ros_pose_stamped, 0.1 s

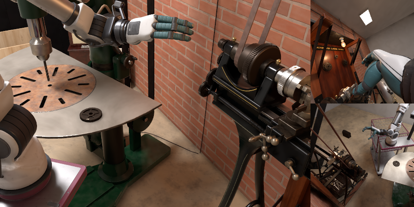R 514 -508 1266, 36 -89 -26, -71 -45 55, 83, tips 15 -2 124, 21 96 126, 4 96 125, -12 97 122. Camera -241 -648 1568, 80 22 -56, 27 -96 0
pose: {position: {x: 0.5140, y: -0.5085, z: 1.2663}, orientation: {x: 0.762, y: -0.228, z: 0.379, w: 0.474}}
gripper: {position: 0.0831}
thumb: {thumb_x: 0.0151, thumb_y: -0.0021, thumb_z: 0.1244}
index: {index_x: 0.0211, index_y: 0.0957, index_z: 0.1258}
middle: {middle_x: 0.0041, middle_y: 0.0963, middle_z: 0.1254}
ring: {ring_x: -0.0125, ring_y: 0.0969, ring_z: 0.1217}

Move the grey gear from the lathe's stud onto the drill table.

pose: {position: {x: 0.5492, y: -0.5048, z: 1.2608}, orientation: {x: 0.794, y: -0.155, z: 0.382, w: 0.447}}
gripper: {position: 0.0835}
thumb: {thumb_x: 0.0152, thumb_y: -0.0025, thumb_z: 0.1243}
index: {index_x: 0.0210, index_y: 0.0954, index_z: 0.1259}
middle: {middle_x: 0.0041, middle_y: 0.0962, middle_z: 0.1255}
ring: {ring_x: -0.0125, ring_y: 0.0967, ring_z: 0.1217}
